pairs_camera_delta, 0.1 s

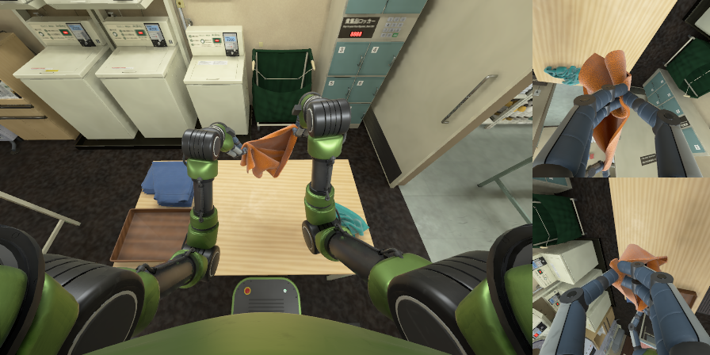R 107 -165 628, -10 13 99, -1 99 -13, 0, tips 0 -12 145, 12 3 146, -12 4 146. L -92 -104 691, 40 18 90, -33 -89 32, 0, tips 0 10 145, 12 0 146, -12 -5 147. Base. Head 0 57. Camera 1831, 0 -53 -85

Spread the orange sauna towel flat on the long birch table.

R: position x=+1 y=+0 z=+0 rotation rx=+0.0 ry=+0.0 rz=+0.1 thumb thumb_x=+0 thumb_y=+21 thumb_z=-10 index index_x=+0 index_y=-16 index_z=-8 middle middle_x=+0 middle_y=-17 middle_z=-8 | L: position x=+15 y=+11 z=+30 rotation rx=-1.1 ry=+8.4 rz=-3.5 thumb thumb_x=+0 thumb_y=-22 thumb_z=-12 index index_x=+0 index_y=+17 index_z=-10 middle middle_x=+0 middle_y=+19 middle_z=-10 | base forward=+0 left=+0 turn_left=+0.0
